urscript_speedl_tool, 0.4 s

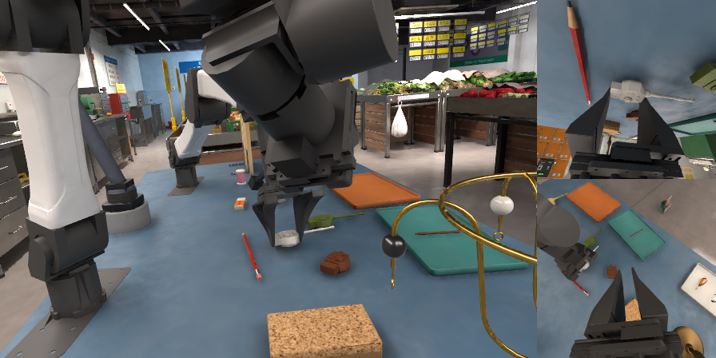R 82 59 381, 49 65 59, 85 -18 -50, 18. L 9 255 543, 10 92 -38, 96 1 28, 47. Camera 274, -2 26 97, 100 8 0

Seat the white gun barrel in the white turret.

speedl(in_tool([0.000, 0.000, 0.000, 0.00, 0.00, 0.00]), a=5) # right
rq_move(195) # right
speedl(in_tool([0.000, 0.002, 0.013, 0.00, -0.01, 0.01]), a=5) # left
rq_move(103) # left
